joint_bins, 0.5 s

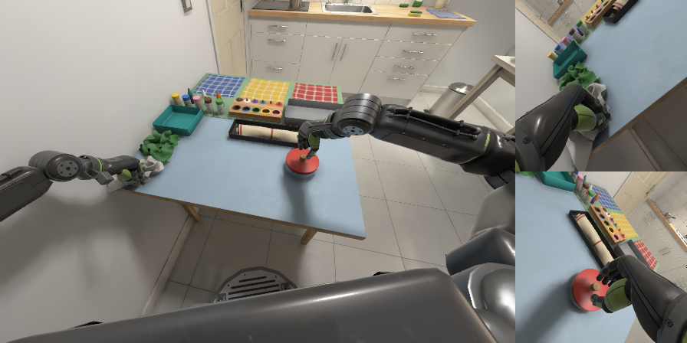R joints 81 63 -79 124 59 -72 54, 462 -220 118, -1 0 -100, 99 16 -1, 28, tips 15 25 125, 21 69 125, 4 69 125, -13 68 122, -27 71 109. L joints 61 73 -73 98 83 -43 -5, 496 353 14, 0 0 -100, -88 47 0, 0, tips 15 -48 123, 23 -45 124, 6 -47 124, -10 -40 58, -21 -40 53. Torso joints 336. Base. Camera 95 -10 517, 60 -9 -79, -14 -99 0

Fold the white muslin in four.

128 128 128 128 128 128 128 75 128 128 128 128 128 128 128 128 128 128 128 128 128 128 128 130 129 129 131 128 125 130 0 128 128 128 128 128 128 128 128 128 127 126 126 127 127 127 128 128 128 128
